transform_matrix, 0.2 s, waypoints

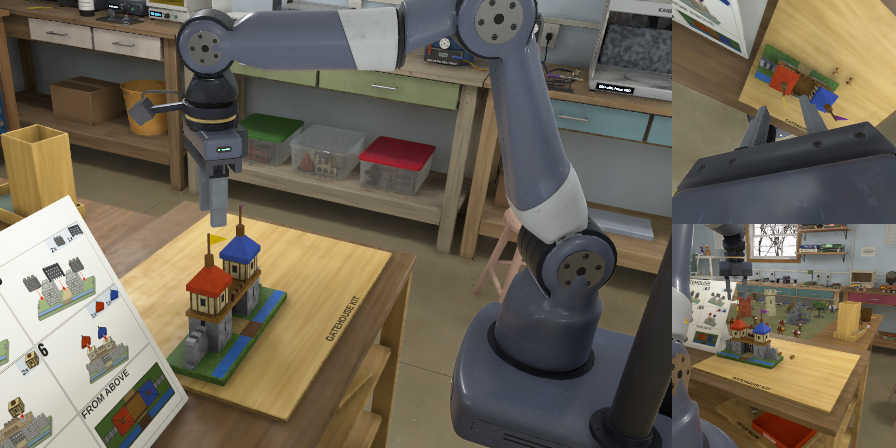R 526 203 244, 0 0 -100, 73 -69 0, 44. Base. Camera 119 879 622, 29 -85 -45, -93 -35 7
matrix: 0.686 0.727 -0.001 0.526 0.727 -0.686 0.001 0.203 0.000 -0.001 -1.000 0.244; gripper: 0.044
base: 0.000 0.000 0.000

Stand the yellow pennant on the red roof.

matrix: 0.693 0.721 -0.006 0.470 0.721 -0.693 -0.004 0.166 -0.007 -0.001 -1.000 0.279; gripper: 0.102
base: 0.000 0.000 -0.001
